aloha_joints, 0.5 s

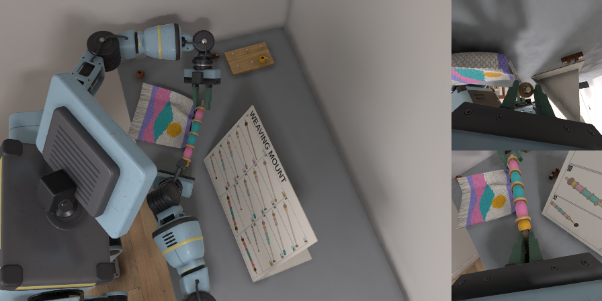R joints 110 6 -85 111 -132 63 43, 424 180 49, 30 64 -71, 91 -42 1, 10. L joints 117 66 -88 69 -39 93 57, 521 392 71, -14 -78 -61, 84 -42 33, 31. Torso joints 306. Base. Camera 407 -418 1440, 11 42 -90, 98 -18 3
[2.044, 1.147, -1.533, 1.210, -0.687, 1.620, 1.000, 0.28, 1.912, 0.105, -1.490, 1.939, -2.299, 1.103, 0.755, 0.09, 0.306, 0.000, 0.000, 0.000]

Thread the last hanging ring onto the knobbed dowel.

[2.044, 1.145, -1.532, 1.207, -0.687, 1.621, 0.999, 0.37, 1.910, 0.106, -1.490, 1.940, -2.302, 1.101, 0.756, 0.00, 0.306, 0.000, 0.000, 0.000]
